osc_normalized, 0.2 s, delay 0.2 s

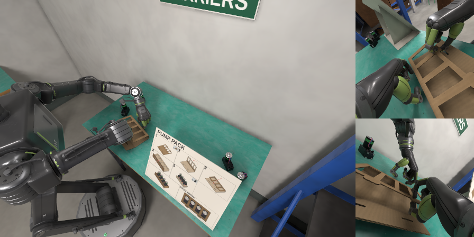R 372 66 846, 52 4 -86, 86 1 52, 2, tips 18 31 110, 23 50 103, 7 45 62, -10 43 56, -22 42 51. L 462 129 828, -22 -1 -98, -8 100 0, 25, tips 16 -20 107, 16 -75 107, 6 -44 74, -9 -40 66, -21 -39 59. Base. Camera 374 -597 1675, 29 58 -76, 87 -49 -5

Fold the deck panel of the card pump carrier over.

[-0.001, 0.000, 0.004, 0.000, 0.000, 0.000, 0.56, -0.006, 0.027, -0.010, -0.052, 0.046, 0.001, 0.000, 0.002, 0.018, 0.000, -0.001, 0.010, 0.005, -0.013, 0.018, -0.001, 0.001, 0.006, 0.000, 0.000, 0.000, 0.48, 0.000, 0.000, 0.000, 0.000, 0.000, 0.000, 0.000, 0.000, 0.000, 0.000, 0.000, 0.000, 0.000, 0.000, 0.000, 0.000, 0.000, 0.000]
